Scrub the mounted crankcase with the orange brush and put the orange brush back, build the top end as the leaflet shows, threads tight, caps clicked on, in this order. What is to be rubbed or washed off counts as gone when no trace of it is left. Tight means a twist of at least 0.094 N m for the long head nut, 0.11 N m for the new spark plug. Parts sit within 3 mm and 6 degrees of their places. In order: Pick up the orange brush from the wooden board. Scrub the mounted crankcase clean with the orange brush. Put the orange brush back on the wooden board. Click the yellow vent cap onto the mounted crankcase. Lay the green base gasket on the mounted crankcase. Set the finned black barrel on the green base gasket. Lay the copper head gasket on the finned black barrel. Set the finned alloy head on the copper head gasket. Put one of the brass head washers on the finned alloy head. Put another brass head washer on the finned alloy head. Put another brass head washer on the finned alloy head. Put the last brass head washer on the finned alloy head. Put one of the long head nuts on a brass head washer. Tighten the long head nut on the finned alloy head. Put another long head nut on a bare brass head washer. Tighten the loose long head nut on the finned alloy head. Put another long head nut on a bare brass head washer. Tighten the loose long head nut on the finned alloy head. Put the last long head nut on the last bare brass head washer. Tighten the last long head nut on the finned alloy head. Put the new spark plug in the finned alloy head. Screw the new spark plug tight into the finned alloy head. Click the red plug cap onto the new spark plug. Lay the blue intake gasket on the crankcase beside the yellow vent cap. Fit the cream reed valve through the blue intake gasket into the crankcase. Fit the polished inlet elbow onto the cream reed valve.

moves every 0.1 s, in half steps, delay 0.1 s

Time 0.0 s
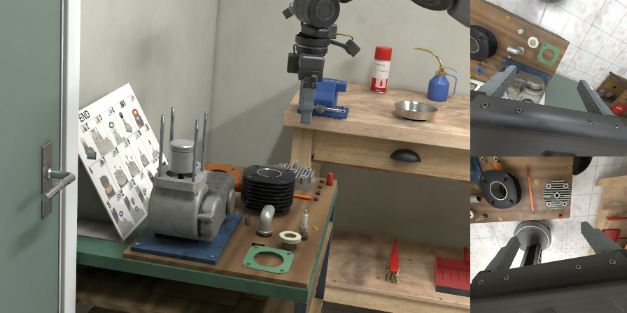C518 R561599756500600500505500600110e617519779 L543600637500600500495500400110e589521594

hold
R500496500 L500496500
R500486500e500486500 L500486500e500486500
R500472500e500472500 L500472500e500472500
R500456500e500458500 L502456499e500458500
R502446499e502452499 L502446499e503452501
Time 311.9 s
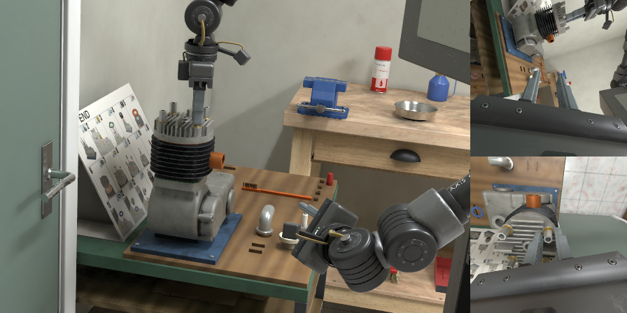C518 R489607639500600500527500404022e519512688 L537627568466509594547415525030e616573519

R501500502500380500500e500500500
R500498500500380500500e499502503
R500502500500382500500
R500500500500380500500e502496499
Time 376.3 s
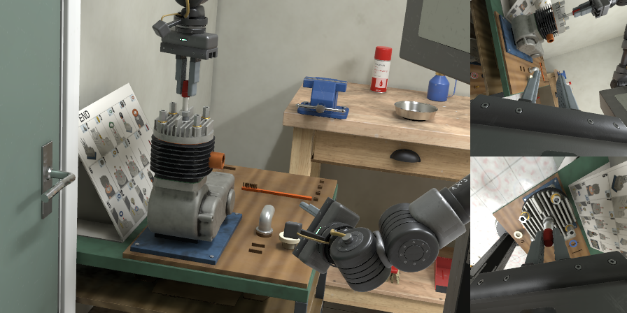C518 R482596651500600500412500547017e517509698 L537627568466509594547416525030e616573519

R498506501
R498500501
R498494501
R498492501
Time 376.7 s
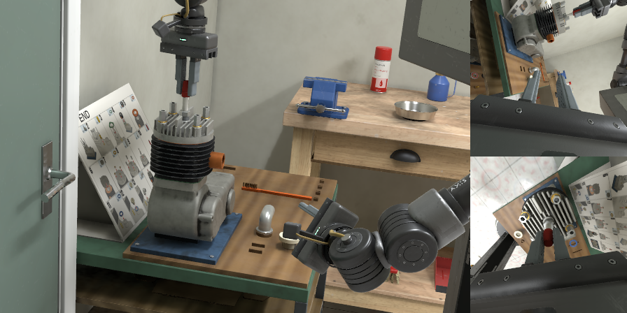C518 R482596651500600500412500547017e517509698 L537627568466509594547415525030e616573519

hold
hold
R500492500500500500511
hold
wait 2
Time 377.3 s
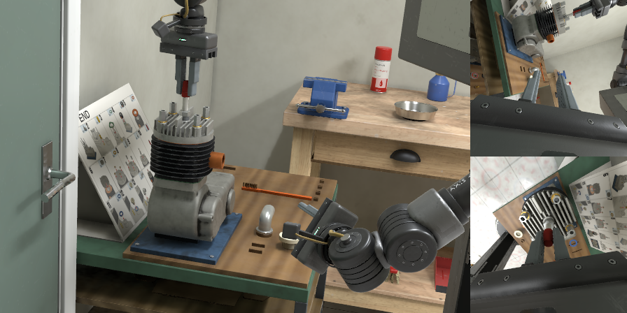C518 R482596651501600500412500547020e517508698 L537627568466509594547415525030e616573519

hold
hold
R498492501
R498474501
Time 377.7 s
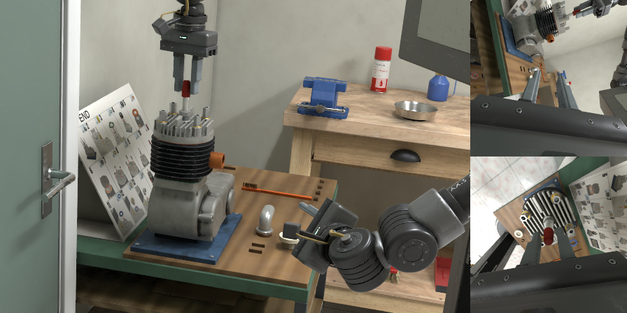C518 R482595651501600500412500547028e517508698 L537627568466509594547415525030e616573519

R502464510500502500500
R505468526503506501500
R509498552504514500538
R511538575504520500500
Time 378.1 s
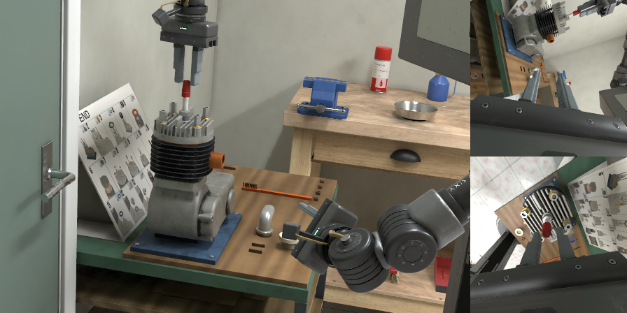C518 R482589654500600501413499549028e517504702 L537627568466509594547415525030e616573519

R514570593506524500500
R513580598506524500500e485538578
R515580597507524502500
R516580594507524502500
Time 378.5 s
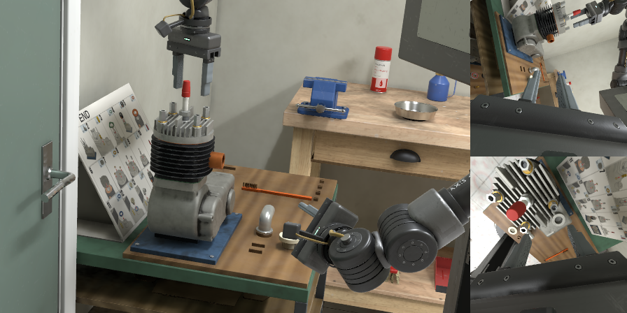C518 R484602671500600505421497562066e514511718 L536627568466509594547415525030e616573519

R517582592507524502500
R514586589506526500500
R513590585508526499500
R512596583508526499500e500554539
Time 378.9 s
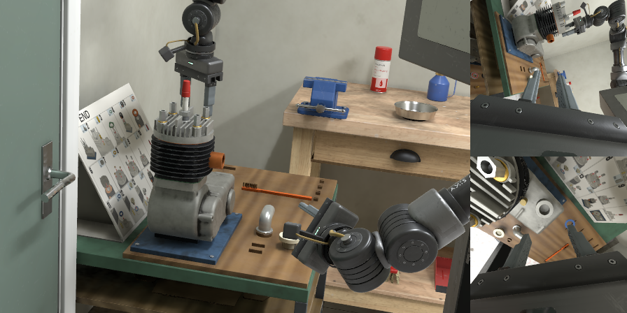C518 R487618688501600510433493574066e513522729 L537627568466509594547415525030e616573519

R512596579507524502500
R513596574507524502500
R515598574507524502500
R513600574507524502500
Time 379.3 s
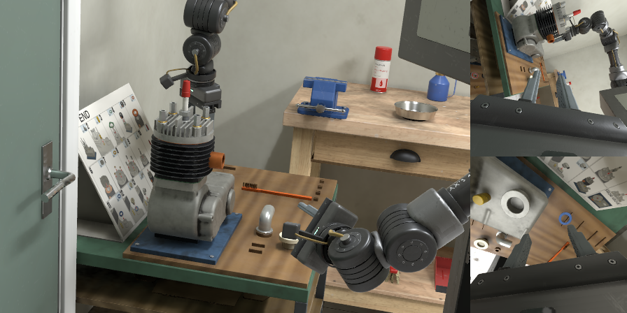C518 R489637703503599515446489583066e514534736 L537627568466509594547415525030e615573519

R513600574507524502500e514576531
R512598572507524502500e516578526
R511594569507524502500
R511588562507520502500
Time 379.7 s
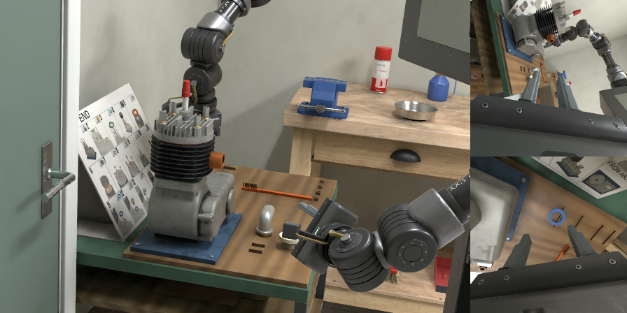C518 R492654716505598518459485590066e515545740 L537627568466509594547415525030e616573519

R509574546505516502500
R505556526e513548501
R501538508e510538498
R501524502
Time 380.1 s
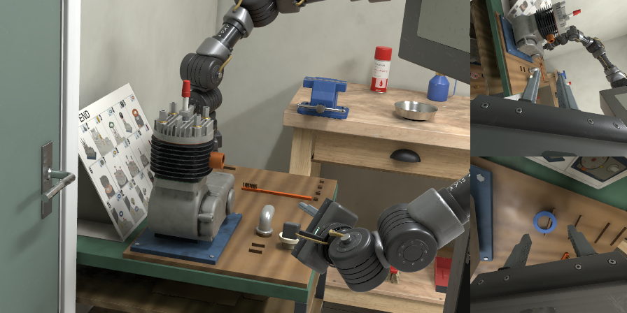C518 R493670726506598521469482593066e519559740 L537627568466509594547415525030e616573519

R500512500
hold
hold
hold
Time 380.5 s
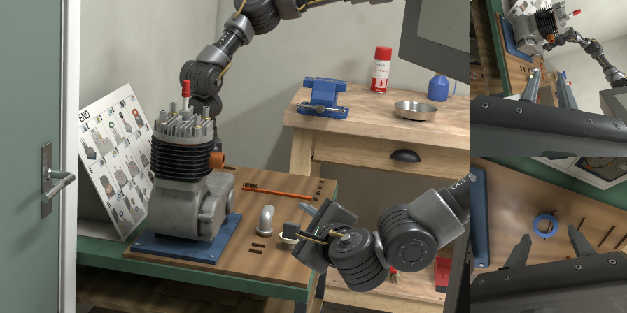C518 R493673726506598521469482593066e519560740 L537627568466509594547415525030e616573519

hold
R500514500503502501500
R500528500504502500500
R500536500
R500530500503500501500
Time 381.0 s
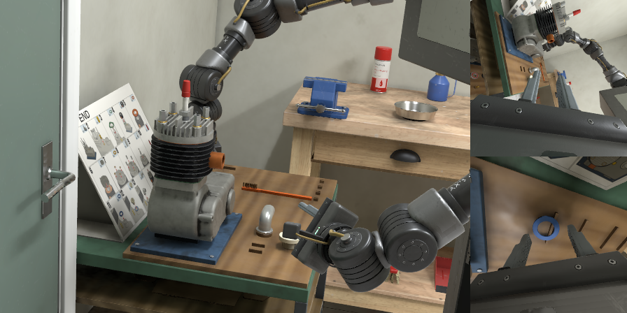C518 R493677726506597523470480593066e520564737 L537627568466509594547415525030e616573519

R500522500
R500514500
R500508500
R500508500500500500481
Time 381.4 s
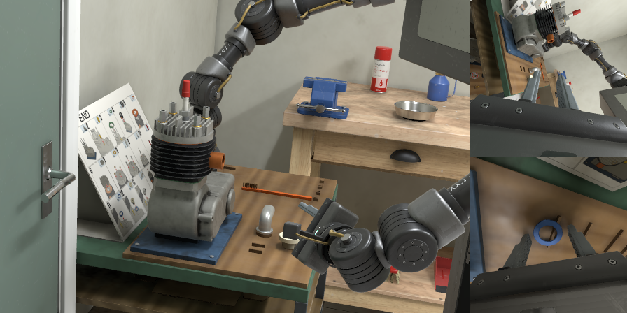C518 R493679726505597523470479593065e520566735 L537627568466509594547416525030e616573519

hold
hold
hold
hold
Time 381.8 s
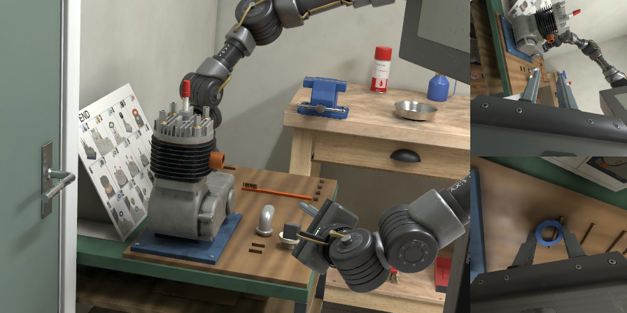C518 R493680725506597523470480593047e520566735 L537628568466509594547415525030e616573519

hold
hold
hold
R500504504503500501519
hold
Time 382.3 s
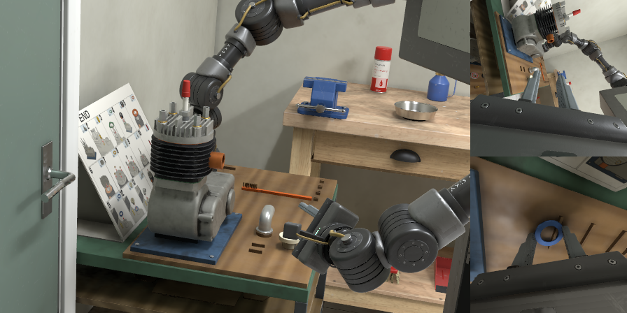C518 R493680725506597523470480593047e521566735 L537627568466509594547415525030e616573519

hold
hold
R505506490
R505500490
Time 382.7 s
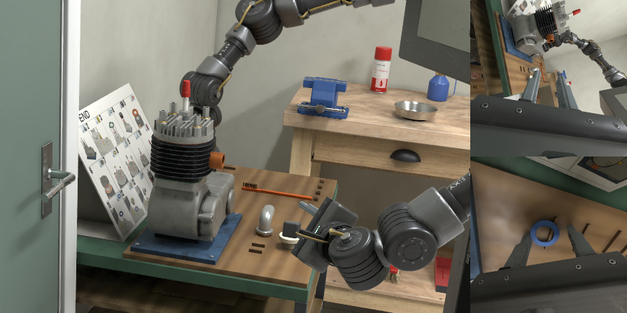C518 R493679727505597524471479593064e521566736 L537627569466509594547416525030e615573519

R505492490
R502478493
R500464500
R501466502
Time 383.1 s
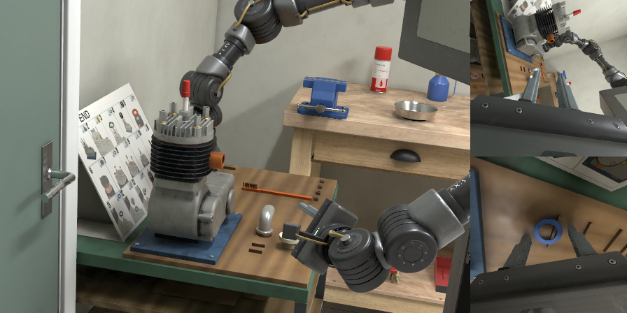C518 R493677726505597524470479593066e520563737 L537627568466509593547415525030e616573519

R503476501
R500488500
R500494500
hold
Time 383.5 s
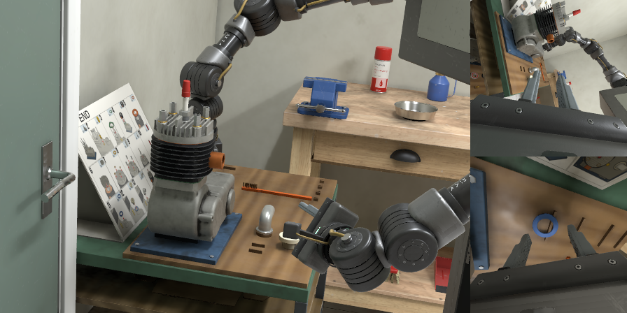C518 R493672726505597524470479593066e519561739 L537627568466509593547415525030e616573519

hold
hold
R500516500499500498500
R500530500
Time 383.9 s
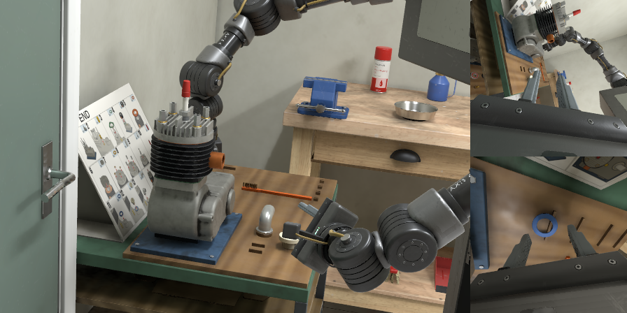C518 R493673726505597524470479593066e519561739 L537627568466509594547415525030e616573519

R500536500
R500530500
R500522500
R500516500
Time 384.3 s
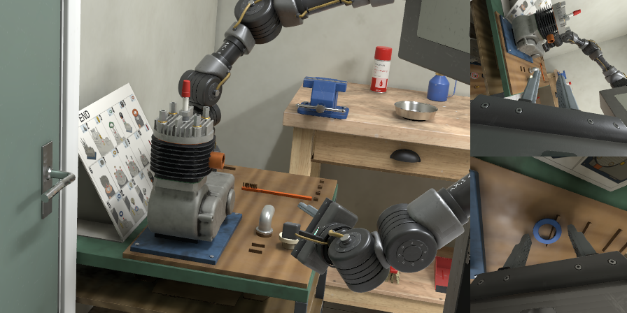C518 R493679726506597523470479593066e521566736 L537627568466509594547415525030e616573519

hold
R500508500500500500481
hold
hold
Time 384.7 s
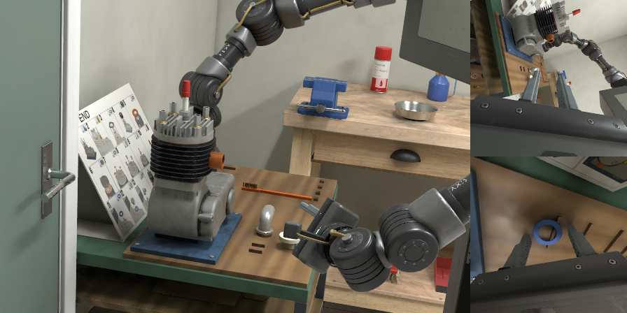C518 R493679726506597523470480593065e521566735 L537627568466509594547416525030e615573519

hold
hold
R500504504501500502500
hold
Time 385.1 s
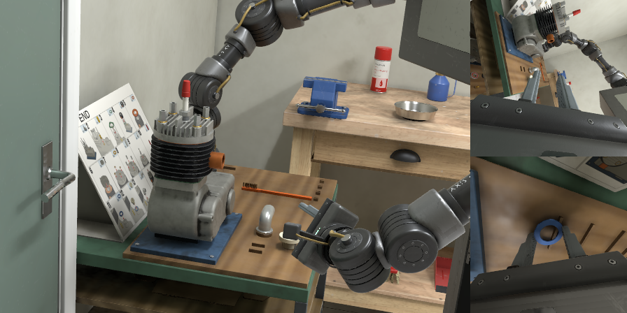C518 R493680725506597523470480593047e521567735 L537627568466509594547415525030e616573519

hold
R500504504502500499519
hold
hold
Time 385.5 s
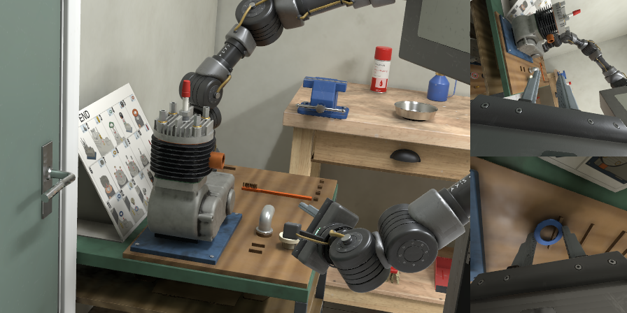C518 R493680726506597523470480593050e521566736 L537627568466509594547415525030e616573519

hold
R505506490
R505500490
R504492488
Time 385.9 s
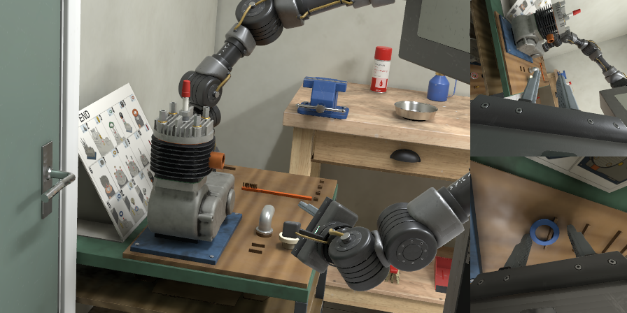C518 R493679727505597523470479593064e521566736 L537627569466509594547416525030e615573519

R502478493e494478507
R500464500e490466514
R501464504
R501474502
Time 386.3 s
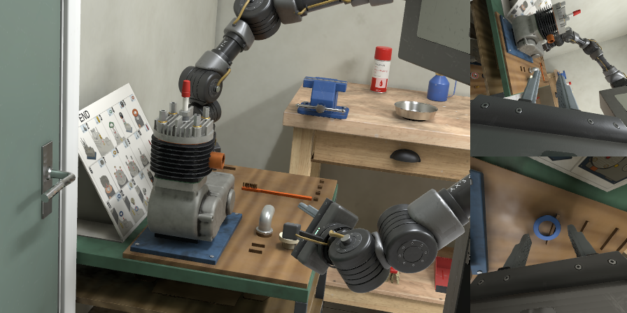C518 R493674726506597523469480593066e519561738 L537627568466509593547415525030e616573519

hold
R500496500
hold
hold
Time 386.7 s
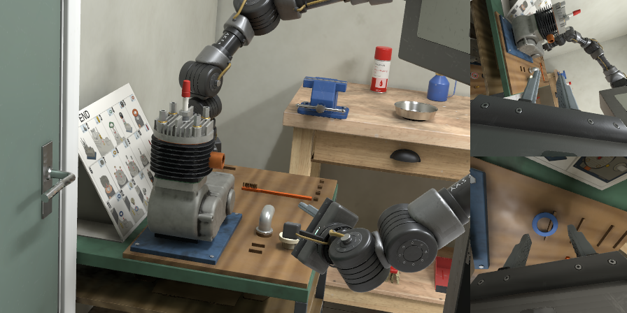C518 R493672726506597523469480593066e519560739 L537627568466509594547415525030e616573519

hold
R500498500499490498500
R499496498499480496500
R499492498498460490500
R499490498497444486500e497492499
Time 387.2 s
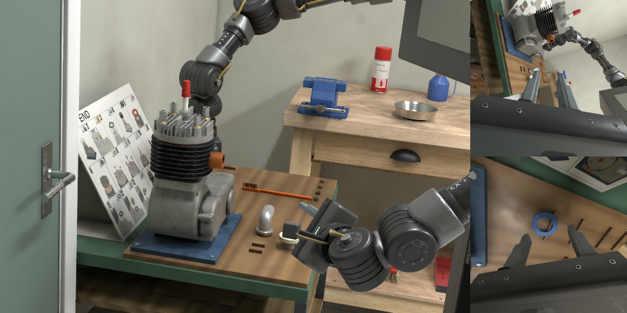C518 R493672726506597523461481590066e519559739 L537627568466509594547415525030e616573519

R501488497496430482500
R501488497496426482500e499492503
R499486498496422482500e497490503
R499488498496424482500e496490501
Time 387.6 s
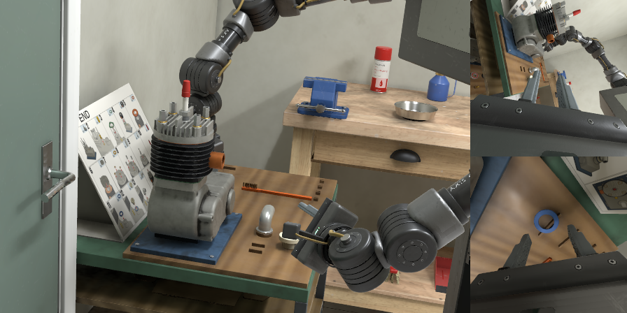C518 R493670725506597523423489564066e518557739 L537627568466509594547415525030e615573519

R499492498496434484500e498496501
R501500497497446486500e502504499
R500512500499464492500
R500522500499482496500
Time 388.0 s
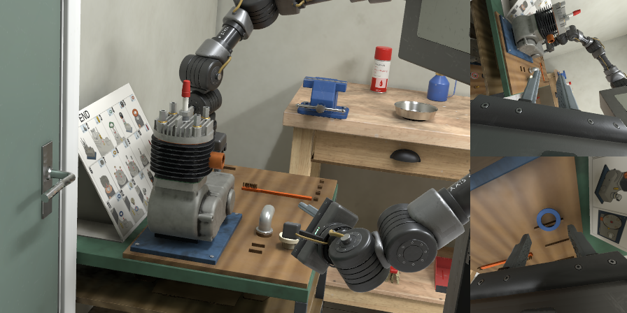C518 R493668725506597523405499530066e518557739 L537627568466509594547415525030e616573519

R500520500
R499514498
R500508500500500500500
hold
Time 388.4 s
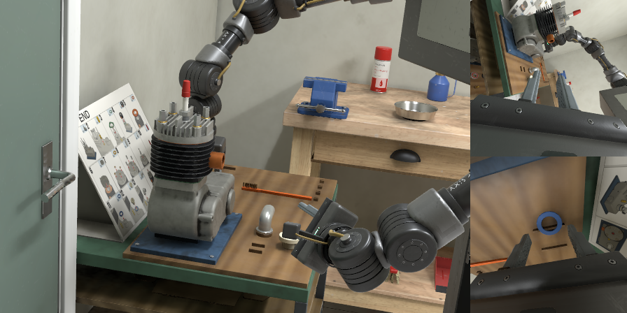C518 R493672725506597523402501522066e519560738 L537627568466509594547415525030e615573519

hold
hold
hold
R497514499500500500493
R496528500
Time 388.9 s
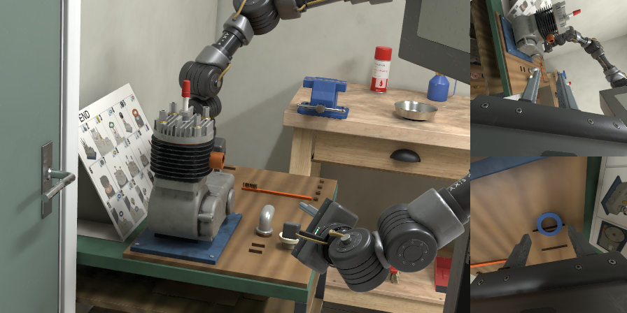C518 R493672725506597523402501522066e519560738 L537627568466509594547415525030e615573519

R497538499
R497534499
R499526498
R500516500
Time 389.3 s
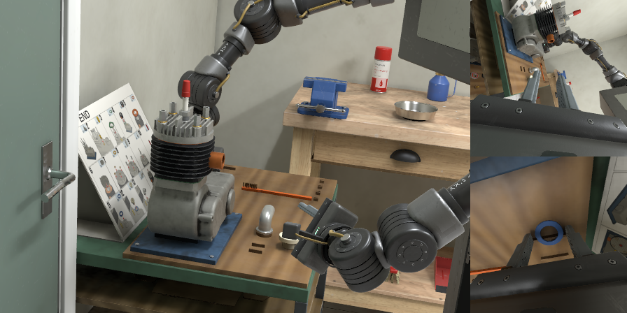C518 R492680725506597523402501522059e520566733 L537627568466509594547415525030e616573519

R500508500
hold
hold
R500500500498500501487
hold
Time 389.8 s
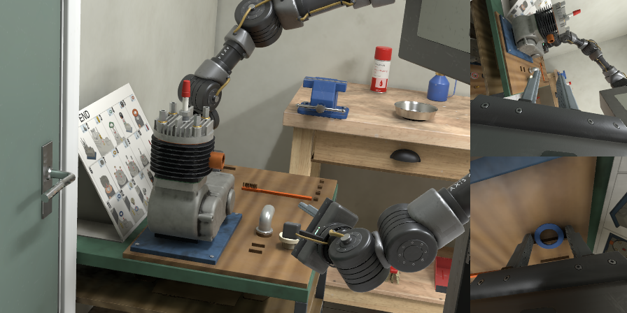C518 R492681725506597523402501522059e520567733 L537627568466509594547415525030e616573519

hold
hold
hold
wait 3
R502500499
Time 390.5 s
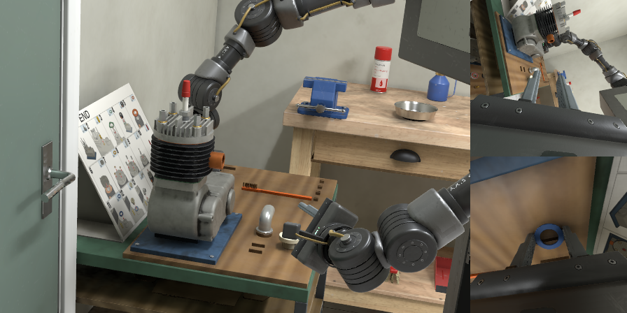C518 R492681725506597522402501522050e520567733 L537627568466509594547415525030e615573519

hold
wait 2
R500486500
R500470500
R500444500498498501500
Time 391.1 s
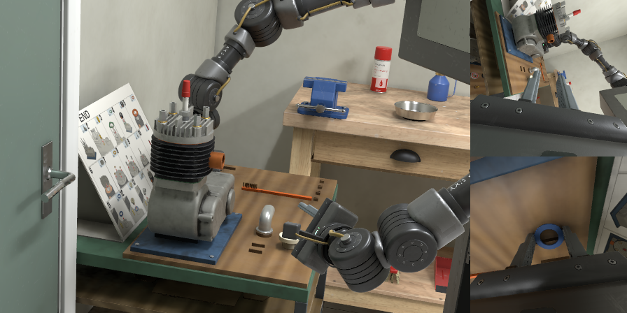C518 R492679725506597523402500522050e520565735 L537627568466509594547415525030e615573519

R501426497496496501500
R498410477494492500500e485428535
R495404457489488500500e486426525
R491406435487486500500e486432509
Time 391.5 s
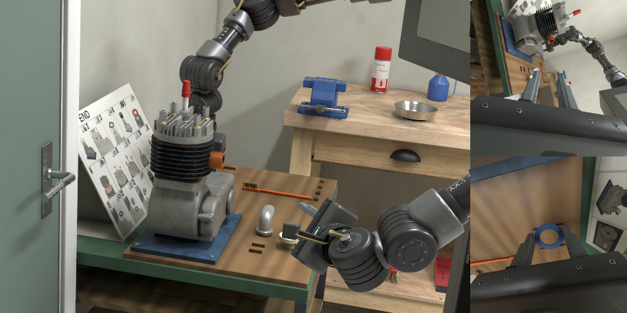C518 R492665722504598520402500518050e517552742 L537627568466509594547415525030e616573519

R490408427487486500500e487440499
R488414417487486500500
R487420415487484500500
R487434409487486500500
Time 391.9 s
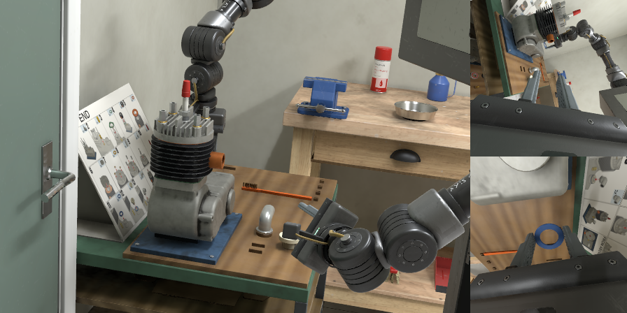C518 R490647708501599511400500509050e515541741 L537627568466509594547415525030e616573519

R487448402487486500500
R486464401487486500500
R487478409489488500500
R489494431492492501500
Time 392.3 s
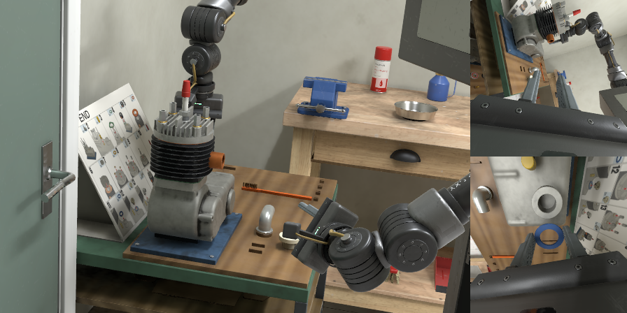C518 R488638692500600504400500500050e514538734 L537627568466509594547415525030e616573519

R494506455
R499516479498498501500
R500520494
R500518500
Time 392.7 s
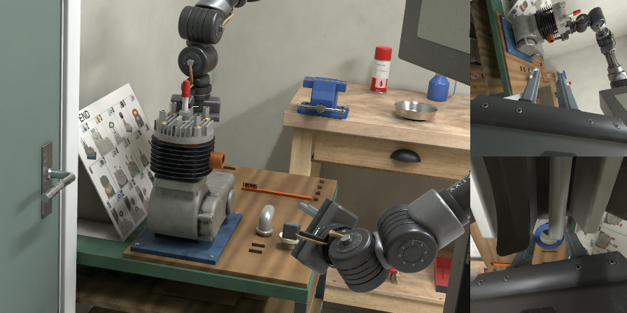C518 R486639681500600501400500496050e513540727 L537627568466509594547415525030e616573519

R501512502
hold
R500502500
R500500500
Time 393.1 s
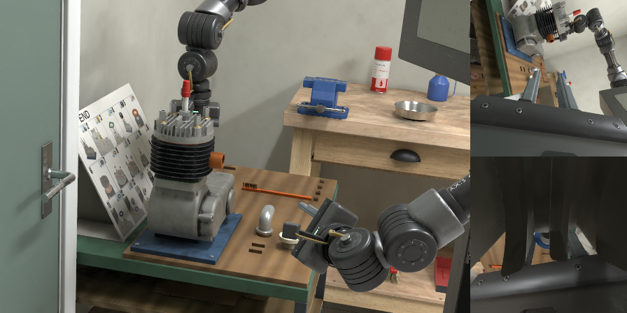C518 R486641681500600500400500496050e513541726 L537627568466509594547415525030e616573519

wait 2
R499506503
R499512503498500501500
R499518503e499506496
R499518503
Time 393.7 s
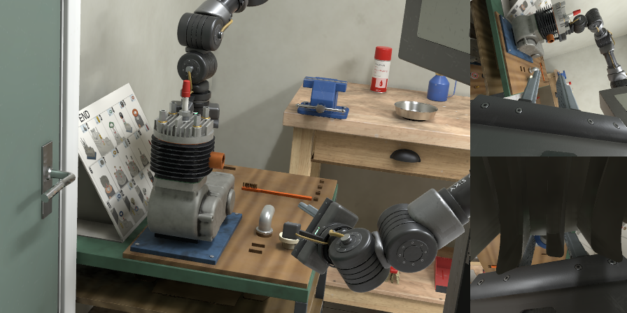C518 R486643682500600500400500496050e513542727 L537627568466509594547415525030e616573519

R500512500
R500508500
R500504500
hold
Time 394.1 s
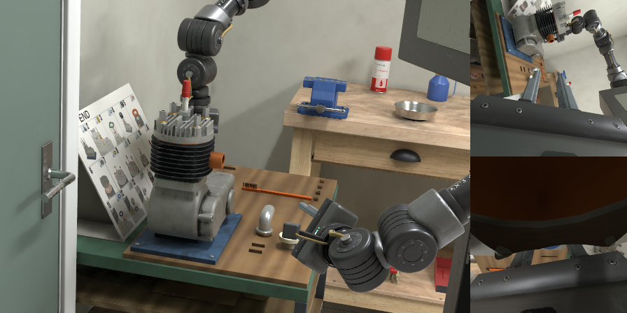C518 R486645682500600500400500496050e513543726 L537627568466509594547415525030e616573519

hold
R500500500500500500510
hold
hold
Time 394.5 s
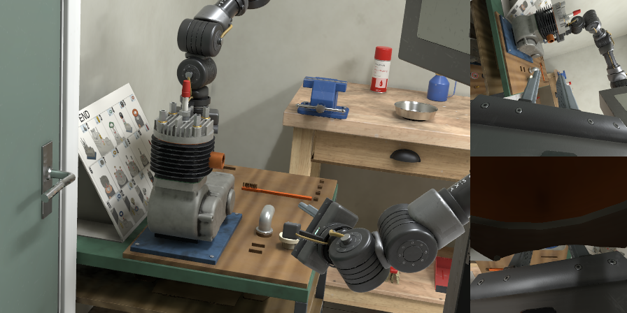C518 R486645682500600500400500496060e513543726 L537627568466509594547415525030e616573519

hold
R503496501
R511480500500498500500
R523464498500496500508
R557468492500494500500
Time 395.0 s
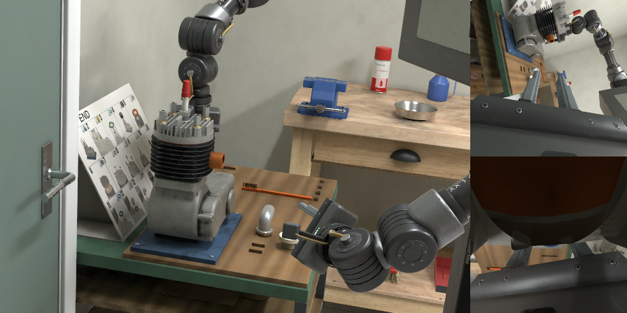C518 R488642681500600500400500495060e513541728 L537627568466509594547415525030e616573519

R591482487500490500500
R613492483500488500500
R617496482499486498500e501502502
R613500481501486497500
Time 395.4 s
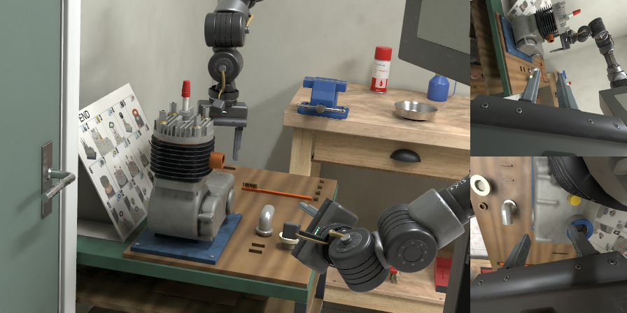C518 R507640679499600500401499487068e513540731 L537627568466509594547415525030e616573519

R609506476501486497500
R602518470500486500500
R593530463500486500500
R581544455499486498500
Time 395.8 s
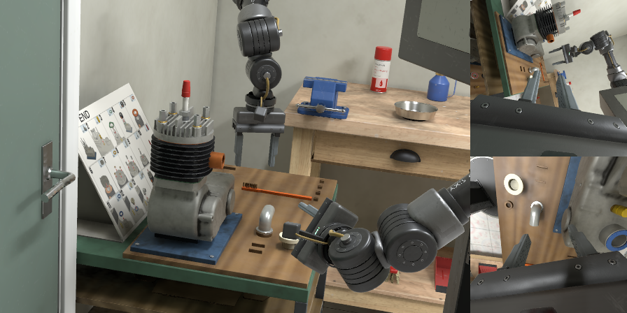C518 R526642673499600500402499478068e513544725 L537627568466509594547415525030e616573519

R573556445501486497500
R564566438500486500500e515558413
R557570436500486500500e520558416
R548570441500488500500e523556425
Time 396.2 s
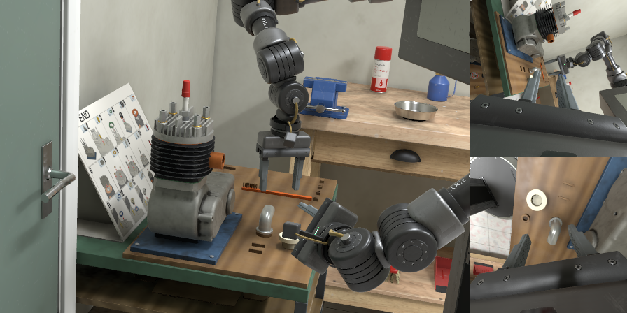C518 R539655662500600500405500469068e516555709 L537627568466509594547415525030e616573519

R538564454500492500500
R524550472500494500500
R512538487
R503524497
